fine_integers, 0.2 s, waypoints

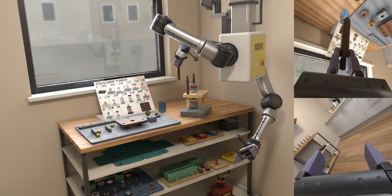R -97 238 682, -7 100 5, 85 8 -52, 94. L 442 35 1162, 50 4 -87, -8 100 0, 18. Base. Camera -595 1670 1344, 62 -76 -21, -78 -62 -6
-9743,23803,68163,-13435,-8141,-7570,9400,44228,3523,116211,-1054,26178,245,1840,0,0,0

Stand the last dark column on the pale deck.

-9754,23831,68214,-13350,-8152,-7601,9400,35527,-1665,115894,-1522,26231,285,40,-23,12,-1
